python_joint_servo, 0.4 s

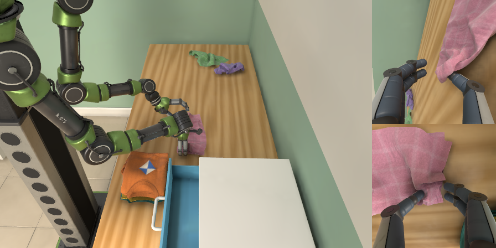R joints -36 13 72 35 -64 116, 452 113 797, 0 -2 -100, 0 -100 2, 38, tips 0 -28 145, 12 27 147, -12 28 147. L joints 33 -22 100 26 -60 -35, 450 327 836, 93 0 -36, -35 -22 -91, 28, tips 0 23 145, 12 -22 146, -12 -22 147. Torso joints 708. Base. Camera 505 -779 1765, -3 74 -67, 100 3 -1
right.servo_j([-0.624, 0.222, 1.251, 0.604, -1.112, 2.020])
right.gripper.move(0.038)
right.move_thumb(0.000, -0.028, 0.145)
right.move_index(0.012, 0.027, 0.147)
right.move_middle(-0.012, 0.028, 0.147)
left.servo_j([0.579, -0.382, 1.747, 0.459, -1.045, -0.617])
left.gripper.move(0.028)
left.move_thumb(0.000, 0.023, 0.145)
left.move_index(0.012, -0.022, 0.146)
left.move_middle(-0.012, -0.022, 0.147)
torso.move(0.708)
base.move(0.000, 0.000, 0.000)

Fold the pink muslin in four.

right.servo_j([-0.624, 0.217, 1.271, 0.603, -1.125, 2.029])
right.gripper.move(0.043)
right.move_thumb(0.000, -0.032, 0.147)
right.move_index(0.012, 0.028, 0.147)
left.servo_j([0.609, -0.370, 1.764, 0.458, -1.103, -0.613])
left.gripper.move(0.029)
left.move_thumb(0.000, 0.024, 0.146)
left.move_index(0.012, -0.023, 0.146)
